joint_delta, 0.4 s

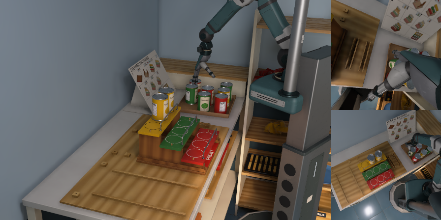R joints -15 26 114 40 14, 451 132 246, -60 -1 -80, 80 1 -60, 96, tips 21 -13 123, 27 143 98, 4 145 109. Torso joints 805. Base. Camera -896 1641 969, 68 -61 -41, -67 -75 1

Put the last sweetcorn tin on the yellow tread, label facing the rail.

R630531503468436500t500500501i500500500m500500500 B500500500
